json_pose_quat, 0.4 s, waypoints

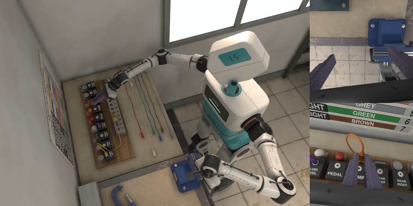R 694 -476 128, 78 -12 -62, -15 -99 0, 13. L 399 300 281, 0 0 -100, 0 -100 0, 128. Base. Camera 742 540 1576, -22 -48 -85, -89 45 -2
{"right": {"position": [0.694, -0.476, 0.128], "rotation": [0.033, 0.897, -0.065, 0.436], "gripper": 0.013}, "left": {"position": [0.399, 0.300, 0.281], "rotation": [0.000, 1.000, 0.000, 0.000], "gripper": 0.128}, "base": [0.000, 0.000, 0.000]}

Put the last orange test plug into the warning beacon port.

{"right": {"position": [0.693, -0.476, 0.090], "rotation": [0.033, 0.897, -0.064, 0.436], "gripper": 0.000}}
